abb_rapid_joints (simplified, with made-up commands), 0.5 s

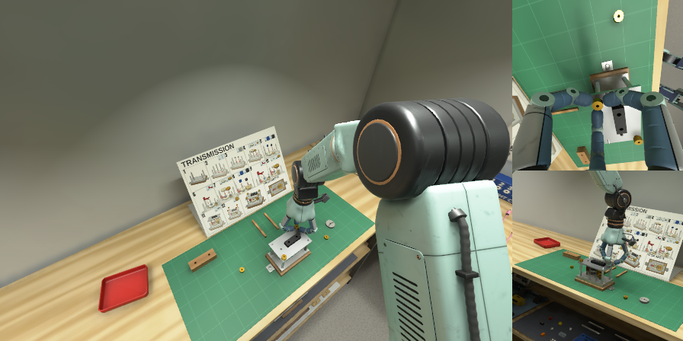R joints -2 29 105 0 38 -164, 471 17 86, 0 0 -100, -97 24 0, 18, tips 0 -17 133, 15 8 132, -15 8 133. Torso joints 269. Base. Camera 57 201 724, 75 -8 -66, -11 -99 0
MoveAbsJ [-1.9,28.9,105.0,-0.1,37.9,-164.4], v10, fine, tool0;
g_MoveTo 18.2;
Set_thumb [0.0,-17.1,132.5];
Set_index [14.6,8.3,132.2];
Set_middle [-15.3,8.2,132.6];
Set_torso [269.1];
Set_base [0.0,0.0,0.0];

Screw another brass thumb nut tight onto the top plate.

MoveAbsJ [-1.9,28.5,105.3,-0.2,37.7,-167.1], v10, fine, tool0;
g_MoveTo 8.6;
Set_thumb [0.0,-13.3,132.2];
Set_index [10.6,6.3,132.2];
Set_middle [-10.3,6.2,132.6];
Set_base [0.0,0.1,0.0];
